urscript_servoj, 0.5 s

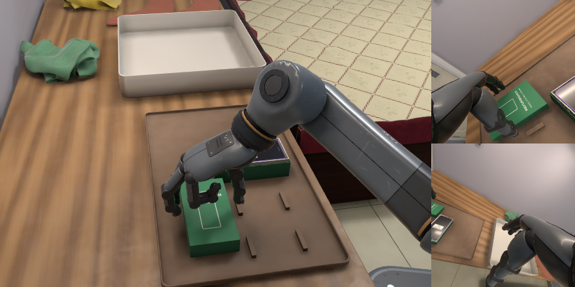R joints 76 69 -29 107 -104 103 -132, 503 -148 321, 0 0 -100, 100 0 0, 96, tips 17 -13 122, 29 106 123, 6 107 125, -18 107 121. L joints 39 57 -39 112 36 -84 67, 624 233 55, 0 -1 -100, -96 -28 0, 82, tips 17 3 124, 28 -95 125, 6 -96 124, -13 -41 66. Torso joints 534. Base. Camera 554 759 547, 9 -80 -59, -99 -12 1
servoj([1.3304, 1.2036, -0.5130, 1.8597, -1.8117, 1.8025, -2.3119]) # right
rq_move(0) # right
set_thumb([0.017, -0.013, 0.122]) # right
set_index([0.029, 0.106, 0.123]) # right
set_middle([0.006, 0.107, 0.125]) # right
set_ring([-0.018, 0.107, 0.121]) # right
servoj([0.6827, 0.9922, -0.6874, 1.9482, 0.6223, -1.4619, 1.1704]) # left
rq_move(37) # left
set_thumb([0.017, 0.003, 0.124]) # left
set_index([0.028, -0.095, 0.125]) # left
set_middle([0.006, -0.096, 0.124]) # left
set_ring([-0.013, -0.041, 0.066]) # left
set_torso([0.534])
set_base([0.000, 0.000, 0.0000])

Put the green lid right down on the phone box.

servoj([0.6682, 0.9854, -0.7007, 1.9437, 0.5964, -1.4565, 1.1853]) # left
rq_move(38) # left
set_thumb([0.017, 0.002, 0.124]) # left
set_index([0.028, -0.096, 0.125]) # left
set_ring([-0.013, -0.040, 0.066]) # left
set_base([0.000, 0.000, 0.0001])
